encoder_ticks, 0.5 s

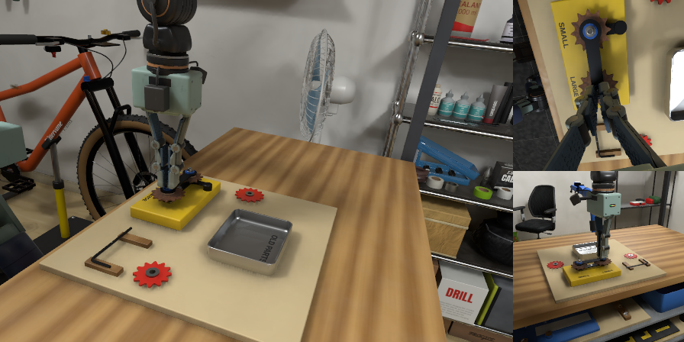R joints -29 27 -23 99 12 56 83, 514 94 89, 0 0 -100, 99 14 0, 6. Torso joints 323. Base. Camera 825 -412 372, -26 88 -41, 94 33 10
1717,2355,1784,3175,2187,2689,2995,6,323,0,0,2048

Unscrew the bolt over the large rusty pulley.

1850,2340,1953,3175,2098,2679,2291,0,323,0,0,2048
